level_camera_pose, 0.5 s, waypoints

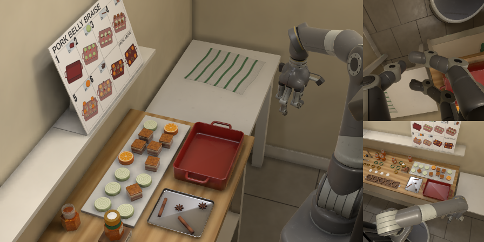R 386 1177 1483, 0 100 0, -62 0 -78, 68, tips 0 -47 176, 30 -16 157, 0 45 178, -30 -16 157. Base. Camera 1376, -1 65 76, 100 1 0
R596794621500600500438500422068t500500500i500500500m500500500r500500500 B500500500

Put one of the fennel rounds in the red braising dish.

R596797621500600500438500422069i500496487r500496487
